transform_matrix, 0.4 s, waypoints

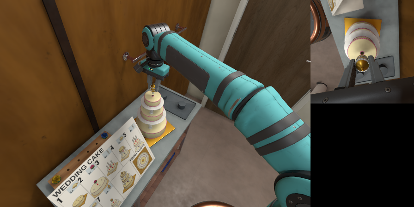R 659 -285 301, 0 0 -100, 100 0 0, 27. Camera 372 173 763, 35 -59 -72, -83 -56 6
matrix: -0.002 1.000 -0.002 0.659 1.000 0.002 0.002 -0.285 0.003 -0.002 -1.000 0.301; gripper: 0.027

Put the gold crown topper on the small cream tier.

matrix: -0.001 1.000 -0.001 0.660 1.000 0.001 0.002 -0.283 0.002 -0.001 -1.000 0.300; gripper: 0.023
